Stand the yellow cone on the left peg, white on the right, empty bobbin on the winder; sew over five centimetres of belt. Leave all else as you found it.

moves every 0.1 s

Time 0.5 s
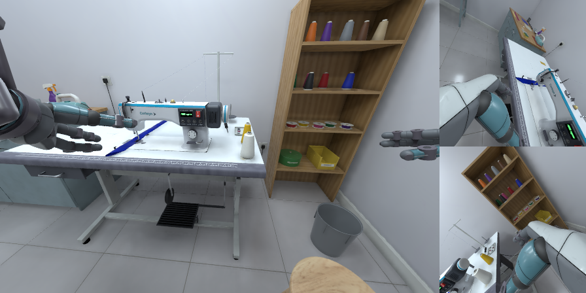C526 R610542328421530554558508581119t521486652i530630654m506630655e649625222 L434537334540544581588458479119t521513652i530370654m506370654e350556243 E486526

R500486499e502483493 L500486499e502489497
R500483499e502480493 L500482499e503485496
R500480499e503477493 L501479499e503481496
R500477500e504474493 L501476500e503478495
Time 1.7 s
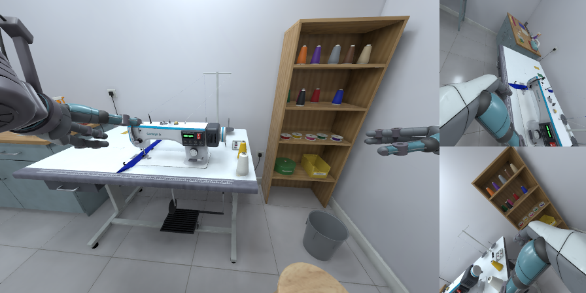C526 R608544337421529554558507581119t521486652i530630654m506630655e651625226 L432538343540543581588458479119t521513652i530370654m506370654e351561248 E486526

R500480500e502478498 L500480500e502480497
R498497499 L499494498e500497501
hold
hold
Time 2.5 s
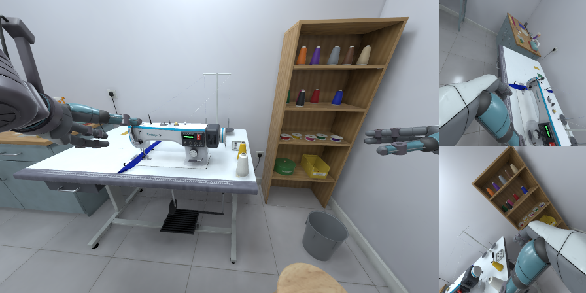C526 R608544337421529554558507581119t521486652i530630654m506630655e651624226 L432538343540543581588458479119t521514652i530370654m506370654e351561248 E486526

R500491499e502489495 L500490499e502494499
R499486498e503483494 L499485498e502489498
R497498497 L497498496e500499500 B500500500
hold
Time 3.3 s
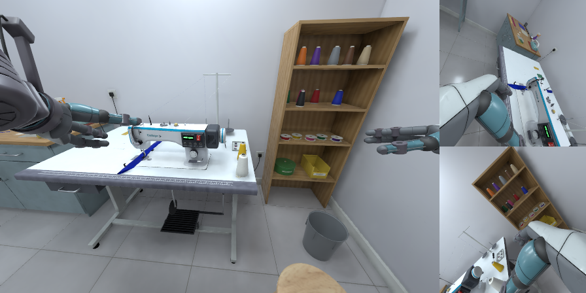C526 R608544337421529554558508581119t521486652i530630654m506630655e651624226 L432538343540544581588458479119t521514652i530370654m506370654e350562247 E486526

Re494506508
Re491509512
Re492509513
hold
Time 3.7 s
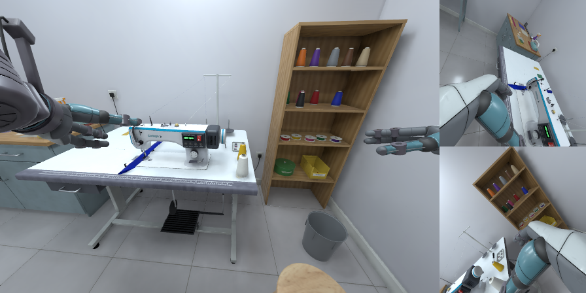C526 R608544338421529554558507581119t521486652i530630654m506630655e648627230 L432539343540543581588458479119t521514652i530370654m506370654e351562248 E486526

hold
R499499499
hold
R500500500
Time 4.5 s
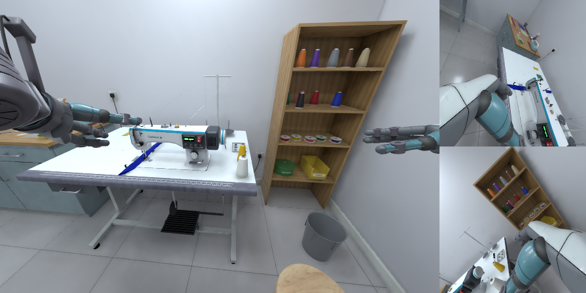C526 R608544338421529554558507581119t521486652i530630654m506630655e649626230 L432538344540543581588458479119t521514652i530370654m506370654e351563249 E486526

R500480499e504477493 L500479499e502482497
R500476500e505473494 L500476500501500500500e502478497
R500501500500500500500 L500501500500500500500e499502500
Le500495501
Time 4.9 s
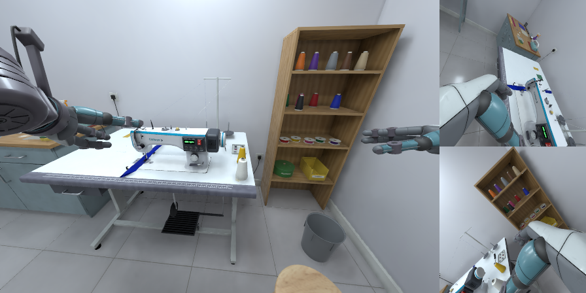C526 R608544339421529554558507581119t521486652i530630654m506630655e650626230 L431540346540543581588458479119t521514652i530370654m506370654e352564249 E486526

hold
hold
L500501500
hold
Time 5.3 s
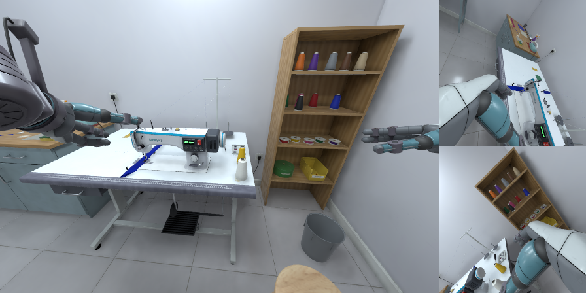C526 R608544339421529554558507581119t521486652i530630654m506630655e650626230 L431538345540543581588458479119t521514652i530370654m506370654e351564249 E486526

R500497499 L500497498
R500493499e504491496 L500492499e501494500
R500488499e505485493 L500487499e502489499
R499484498500500500500e504480492 L500482498e502485498
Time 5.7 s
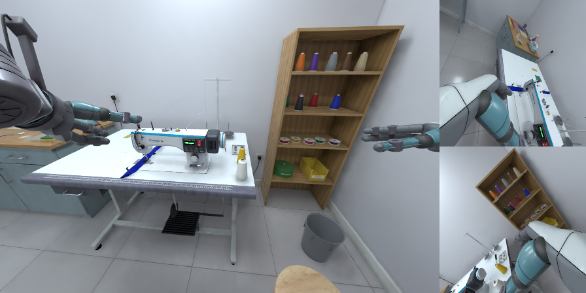C526 R607544339421529554558507581119t521486652i530630654m506630655e650625229 L431538345540543581588458479119t522514652i530370654m506370654e351564249 E486526

R499498497 L499499496 B500500500
hold
hold
hold
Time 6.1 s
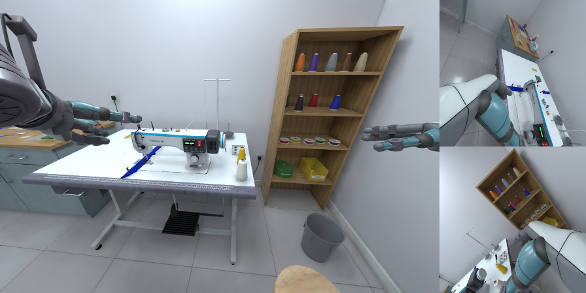C526 R607543339421529554558507581119t521486652i530630654m506630655e651625230 L431537345540543581588458479119t521514652i530370654m506370654e352564250 E486526

hold
hold
Re495505507
R500499498e491508513
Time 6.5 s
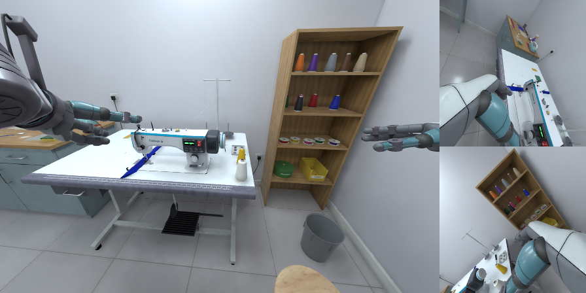C526 R608543340421529554558507581119t521486652i530630654m506630655e650625231 L431537345540543581588458479119t521514652i530370654m506370654e352564251 E486526

Re490509515
hold
hold
hold
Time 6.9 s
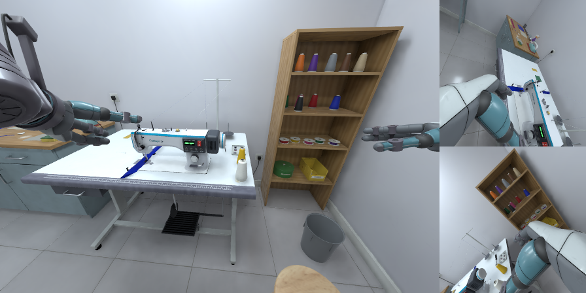C526 R608543340421529554558507581119t521486652i530630654m506630655e648628235 L431537345540543581588458479119t521514652i530370654m506370654e352564250 E486526

hold
E499500
E486502
E461506
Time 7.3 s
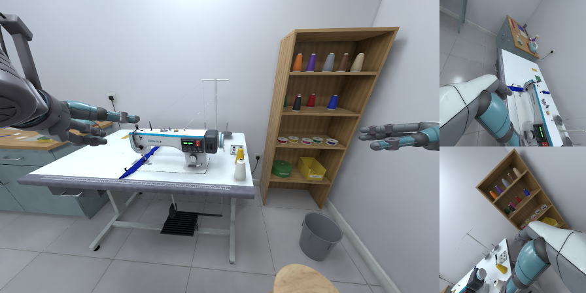C526 R605543342420529552556507583119t521486652i530630654m506630655e647628238 L428537343538543582589458481119t521514652i530370654m506370654e351564247 E484526

E428510
E395515
E369518
E354520
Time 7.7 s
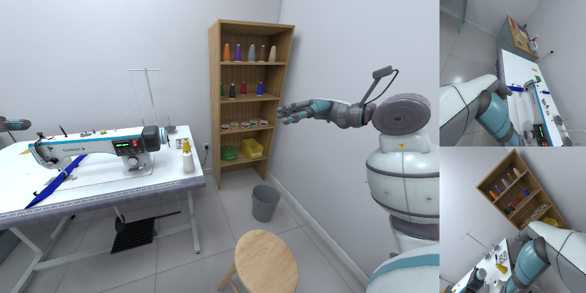C530 R546541374405529513516507598119t521486652i530630654m506630655e629626298 L386536301500543590589458520119t521514652i530370654m506370654e357563181 E459529

E352521
E362519
E384517
E415512
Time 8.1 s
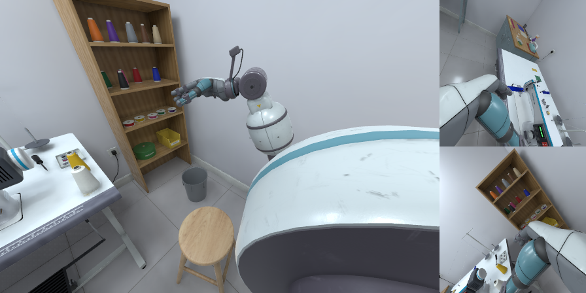C534 R460540375413529461461507592119t521486652i530630654m506630655e570624355 L364534227451543576564458564119t521514652i530370654m506370654e403561110 E427534

hold
hold
hold
hold
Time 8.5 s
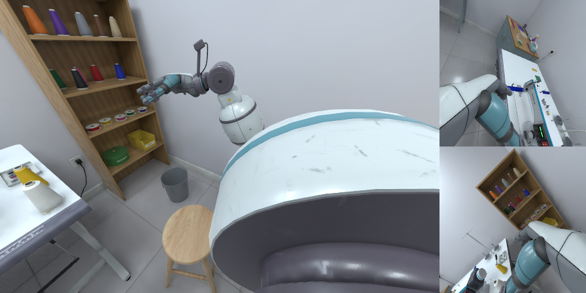C535 R443539369418529450450507586119t521486652i530630654m506630655e555624362 L365533211443543570556458572119t521514652i530370654m506370654e418560099 E420535

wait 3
E503501
E519505
E548513
E582522
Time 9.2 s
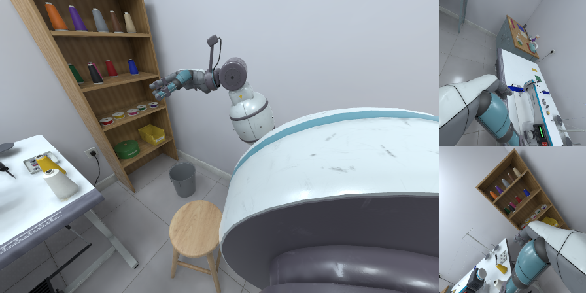C537 R458538374413529459460507591119t521486652i530630654m506630655e569623356 L364533225450543575563458565119t521514652i530370654m506370654e405560109 E426537

E614531
E638538
E651541
E652542
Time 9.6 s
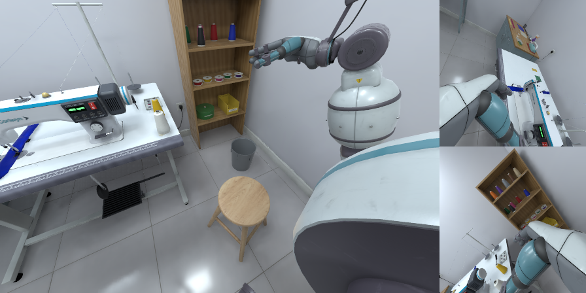C546 R545535376405529512515507599119t521486652i530630654m506630655e628620301 L385529301499543590588458521119t521514652i530370654m506370654e357556181 E459545

E641538
E620533
E588524
E552514
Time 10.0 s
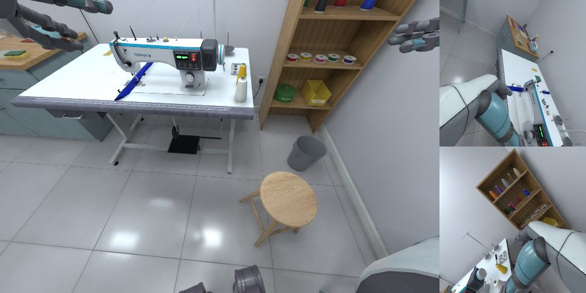C554 R610532339422529556560507580119t521486652i530630654m506630655e648617234 L434526349542543580588458477119t521514652i530370654m506370654e352553257 E487553

hold
hold
hold
hold
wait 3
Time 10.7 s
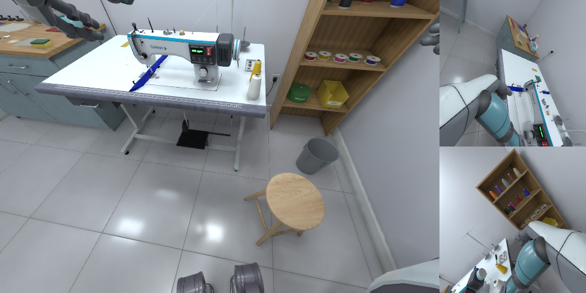C554 R616532334425529560564507576119t521486652i530630654m506630655e648616226 L440526353546543578586458472119t521514652i530370654m506370654e354553265 E490554

B504502498
B509506496
B516510494
B523515492
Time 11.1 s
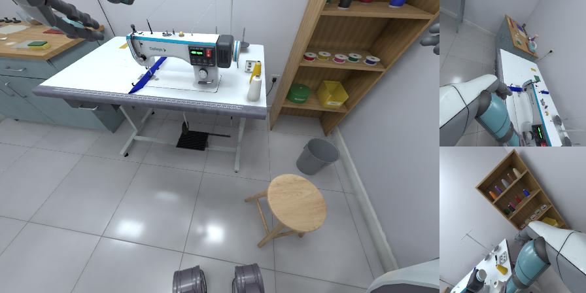C554 R616532334425529560564507576119t521486652i530630654m506630655e648617226 L440526353546543578587458472119t521514652i530370654m506370654e354553264 E490554

B529518490
B535522487
B540525485
B545528484
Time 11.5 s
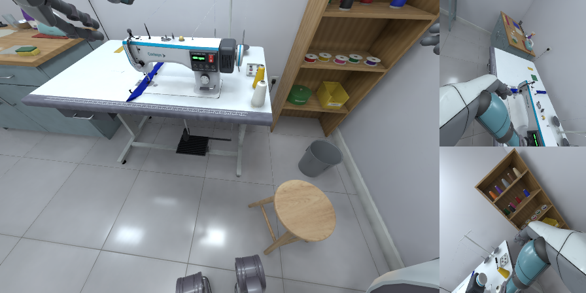C554 R616532334425529560564507576119t521486652i530630654m506630655e649616225 L440526353546543578587458472119t521514652i530370654m506370654e355553262 E490554

B549530483
B553532481
B557534479
B560536478
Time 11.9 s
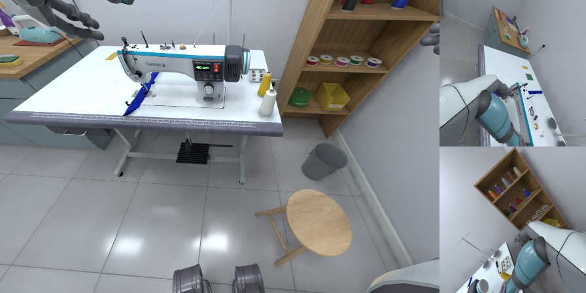C554 R616532334425529560564507576119t521486652i530630654m506630655e650616225 L440526353546543578587458472119t521514652i530370654m506370654e356553261 E490554

B561538478
B562538477
B563538477
B563538477
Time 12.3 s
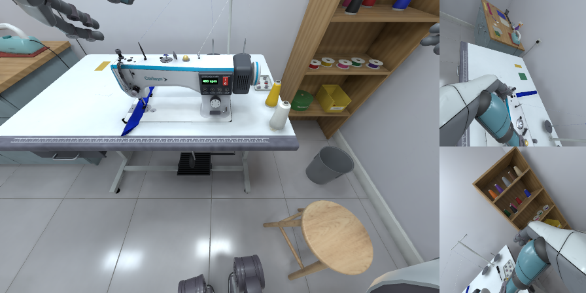C554 R616531334425529560564507576119t521486652i530630654m506630655e650616225 L440526353546543578586458472119t521514652i530370654m506370654e356553261 E490554

B562538478
B560537478
B558536479
B555534480
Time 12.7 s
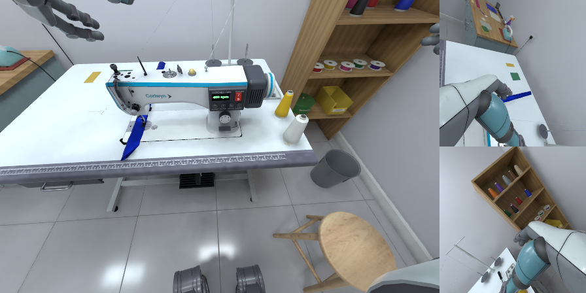C554 R616532334425529560564507576119t521486652i530630654m506630655e650616225 L441526353546543578586458472119t521514652i530370654m506370654e356553261 E490554

B552531481
B548529482
B543526484
B537523487
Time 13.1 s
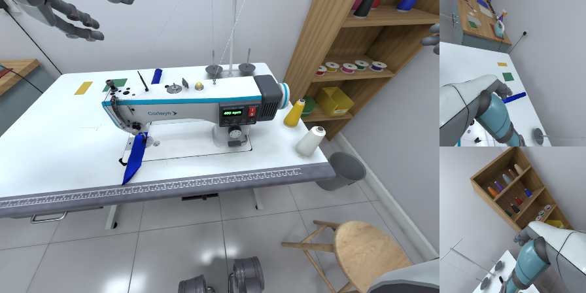C554 R616532334425529560564507576119t521486652i530630654m506630655e649616225 L441526353546543578586458472119t521514652i530370654m506370654e356553262 E490554

B532520489
B526517490
B520513492
B513508495
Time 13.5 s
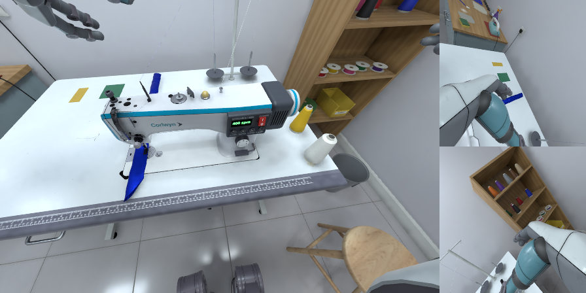C554 R616532334425529560564507576119t521486652i530630654m506630655e649616225 L441526353546543578586458472119t521514652i530370654m506370654e355553263 E490554

B507504498
hold
hold
hold
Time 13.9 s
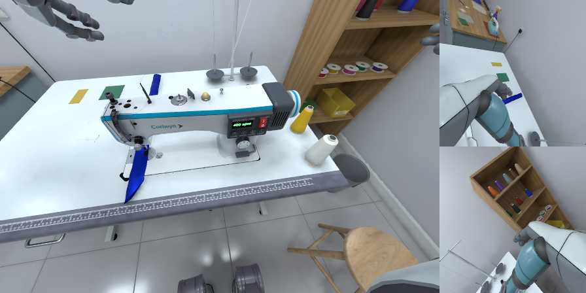C554 R616532334425529560564507576119t521486652i530630654m506630655e648616226 L440526353546543578586458472119t521514652i530370654m506370654e354553265 E490554

hold
hold
hold
R500497500e502495497 L500496499
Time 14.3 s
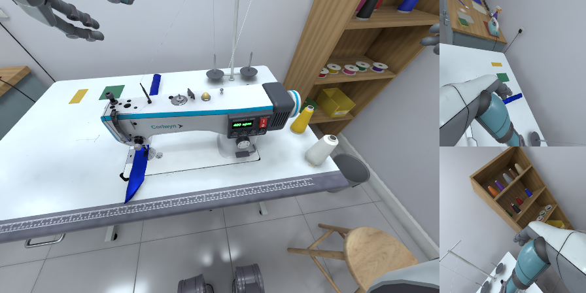C554 R616532334425529560564507576119t521486652i530630654m506630655e648616226 L440526353546543578586458472119t521514652i530370654m506370654e354553265 E490554

R500492499e504488493 L500491499e501493499
R500486499e505482491 L500485499e502488499
R500482499e505478492 L500482499e502484498
R500478499e505475493 L500478500e501479497
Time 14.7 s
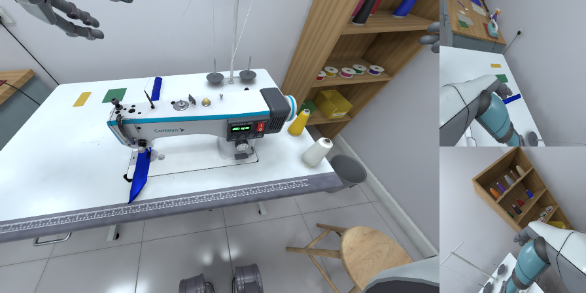C554 R616531335425529560564507576119t521486652i530630654m506630655e650615225 L440526354546543578586458472119t521514652i530370654m506370654e354553266 E490554

R500474500e506472495 L500474500e502476498
R500470500e508469497 L500470500501500500500e502474500
R501472500500500500500e507471497 L500472500e502475499
R501475500e505474497 L500474500e501475499
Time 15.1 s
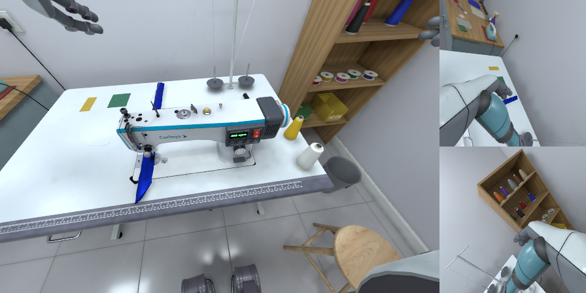C554 R615530337425529560564507577119t521486652i530630654m506630655e652613226 L440524357546542578586459472119t521514652i530370654m506370654e355554268 E490554

R500478500e502478497 L501478500e501477498
R499477500e502477498 L501477500e501477498
R499477500e502476498 L500477500e501477498
R500476500501500500500e502476498 L500476500e501476498
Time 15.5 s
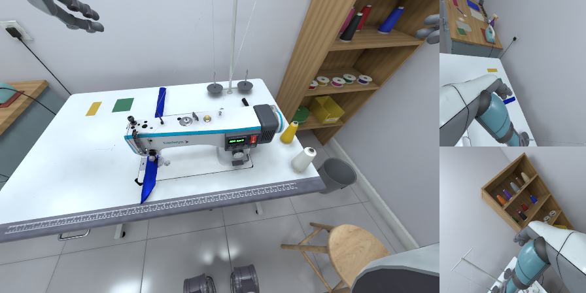C554 R615529340425529560564507577119t521486652i530630654m506630655e653612228 L439523359546542578586458472119t521514652i530370654m506370654e355554269 E490554

R500478500e501478498 L500478500e501477497
R500478500e502478498 L500478499e501477497
R500479500e501478499 L500479499e500478496
R500478499e501478499 L500478500e501477496
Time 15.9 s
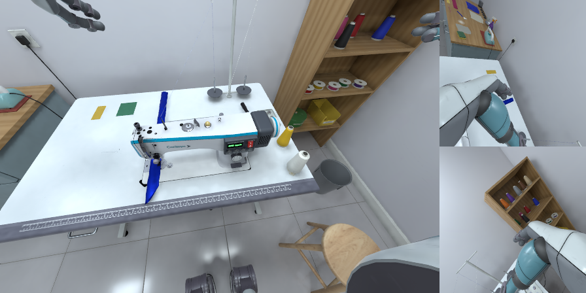C554 R614529342425528560564506577119t521486652i530630654m506630655e653613230 L439523361546542578586458472119t521514652i530370654m506370654e355554270 E490554

R501478499e501477499 L500477500e501476496
R501478500e501477498 L500477500e501476496
R500478500e501476498 L500477499e501476495
R500477500e501476498 L500477499e501475494
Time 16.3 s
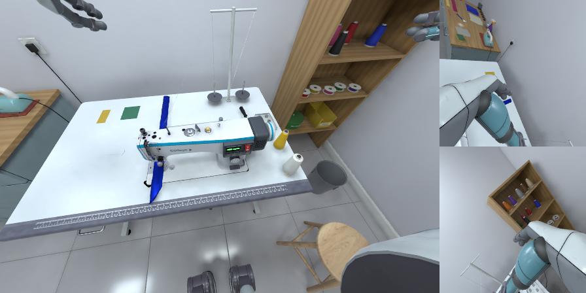C554 R614530345425528560564506577119t521486652i530630654m506630655e653613232 L439524364546542578586458471119t521514652i530370654m506370654e354554272 E490554

R500478500e500476497 L500478500e501475493
R500478500e500476496 L500479500e501474492
R500478500e501475495 L500479500e501474491
R500481500e500477494 L500482500e501476490
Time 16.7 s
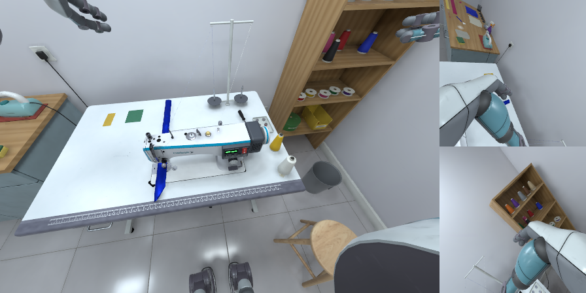C554 R613533350425528560564506577119t521486652i530630654m506630655e652615236 L438527369546542578586458471119t521514652i530370654m506370654e354555274 E490554

R500486500e498480492 L500487501e501479489
R499493501499500500500e499485492 L499493502e501485491
R500499502e501491494 L499500502499500500500e501494495
R500502502 L500504501e501501500
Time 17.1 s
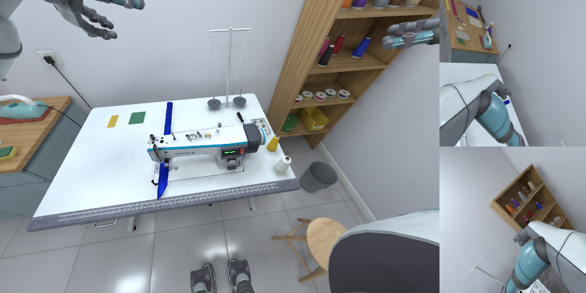C554 R612538355425529560564507577119t521486652i530630654m506630655e651615237 L437532374546543578586458472119t521514652i530370654m506370654e354556275 E490554

hold
L500497500
hold
hold
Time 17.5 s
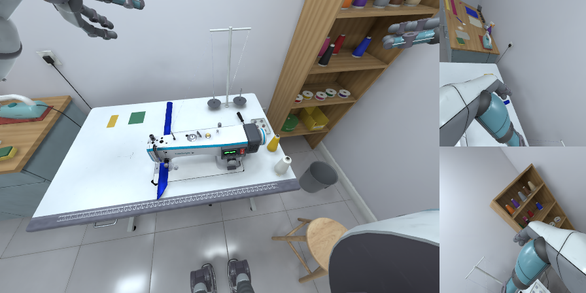C554 R612537355425529560564507577119t521486652i530630654m506630655e651615237 L437532374546543578586458472119t521514652i530370654m506370654e354556274 E490554

hold
R498499501499500500500
R496499502499499501500
R493498503499498502500
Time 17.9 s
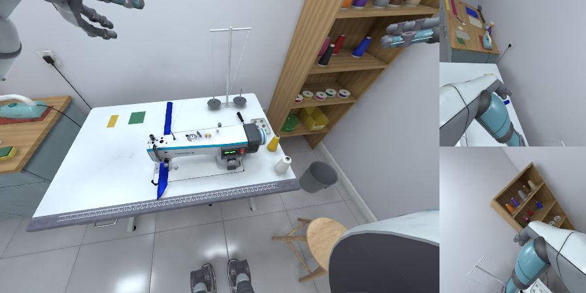C554 R611537355425529559563508577119t521486652i530630654m506630655e652614237 L437532374546543578586458472119t521514652i530370654m506370654e354556274 E490554

R491497504498498503500
R489496505498498503500e507489504
R486497506497497504500e508488503
R483498507496496505500e508487505
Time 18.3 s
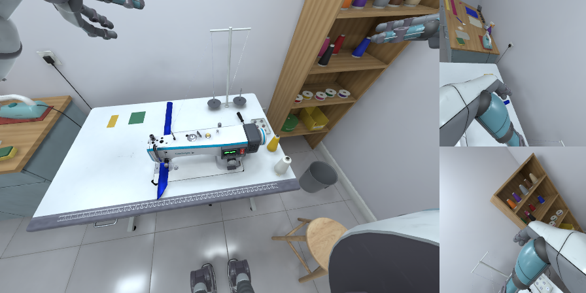C554 R605536358421527555559515579119t521486652i530630654m506630655e654611239 L437532374546543578586458472119t521514652i530370654m506370654e354556275 E490554

R481498508496496506500e509485507
R479498509495496506500e510484508
R477498509494495507500e511481509
R475498509493495507500e511478510
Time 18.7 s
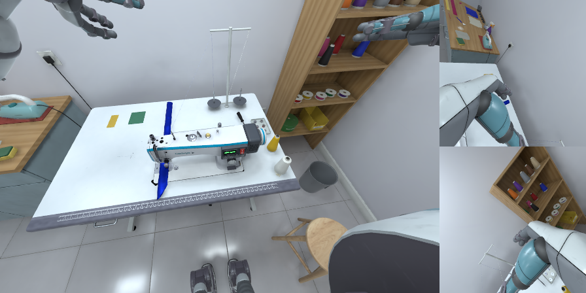C554 R596535361415523547552526581119t521486652i530630654m506630655e658604242 L437532374546543578586458472119t521514652i530370654m506370654e354556274 E490554

R474502509491495508500e511477509
R474502509490496508500e512475510
R473504510489496508500e513473510
R473506510488497509500e512471510
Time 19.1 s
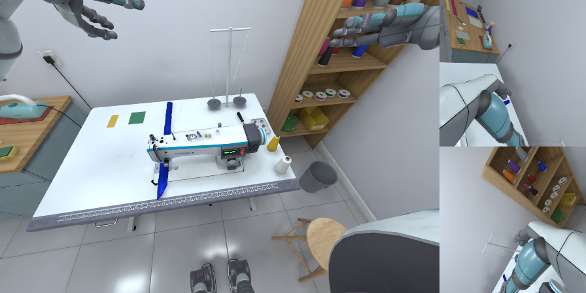C554 R584537365410518538543544579119t521486652i530630654m506630655e663593247 L437532374546543578586458472119t521514652i530370654m506370654e354556274 E490554

R473506509487498509500e512468510
R475510508485499509500e511467510
R476512508483499509500e511465510
R478513508482500509500e510462509
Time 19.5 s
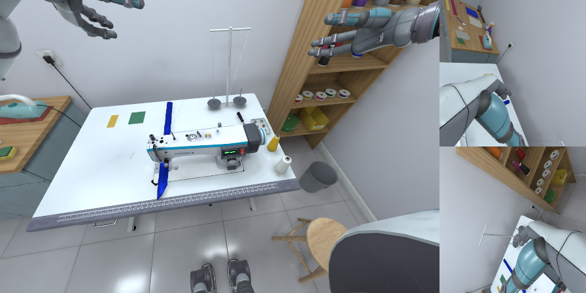C554 R574540368407514534535563569119t521486652i530630654m506630655e668579251 L437532374546543578586458472119t521514652i530370654m506370654e354556274 E490554

R480516508481502508500e510460508
R483519507480504508500e509459507
R485520507479506509500
R488520506477508510500
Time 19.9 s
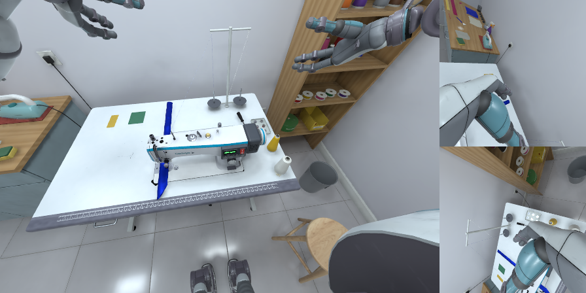C554 R566548372407511535526587542119t521486652i530630654m506630655e672562254 L437532374546543578586458472119t521514652i530370654m506370654e354556274 E490554

R490521505475511512500
R490521503473514515500
R489518501471517519500
R489513499470519524500e500466501
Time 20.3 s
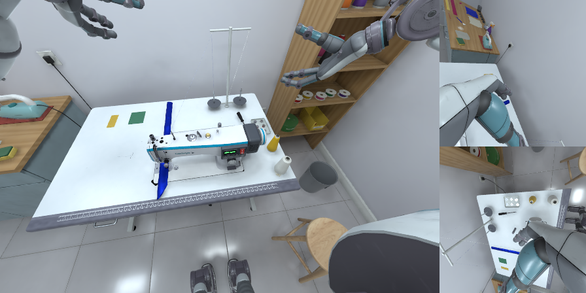C554 R562556374413506549510599506119t521486652i530630654m506630655e673543255 L437532374546543578586458472119t521514652i530370654m506370654e354556274 E490554

R488507498469520528500e500474499
R488502497470521530500e500479497 Le501501501
R488500497469522532500
R488495497465525537500
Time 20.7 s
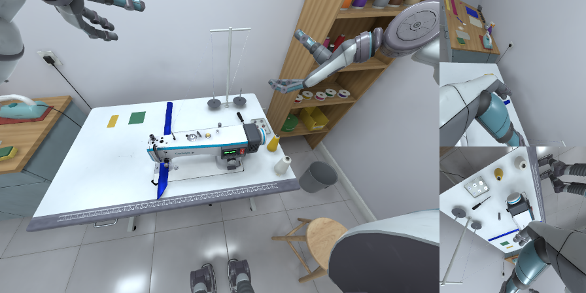C554 R557558374433499574460584465119t521486652i530630654m506630654e673536255 L437532374546543578586458472119t521514652i530370654m506370654e354556274 E490554

R490491498463526539500e500488494
R493498497465524536500e501496494
R497500499466523534500e502498493
R501501500466522534500
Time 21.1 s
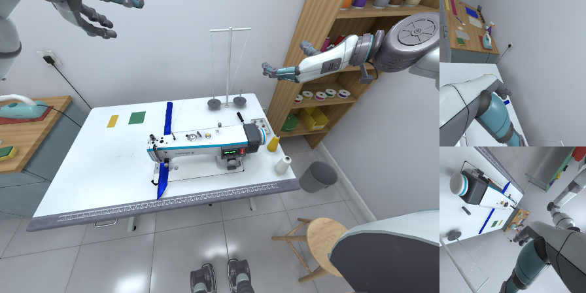C554 R557557374461515591413527458119t521486652i530630654m506630654e673530252 L437531374546543578586458472119t521514652i530370654m506370654e354556274 E490554

R504506501466522534500e501496493
R506505502466522533500e502497492
R508509501466522533500e501500494
R511512501467522533500
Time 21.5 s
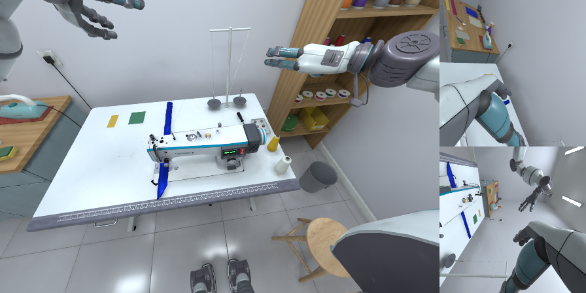C554 R560562374475545586406467491119t521486652i530630654m506630654e674529249 L437532374546543578586458472119t521514652i530370654m506370654e354556275 E490554

R513511502469523532500
R515514501470523531500
R516516500471523530500e501498491
R517516499472523529500
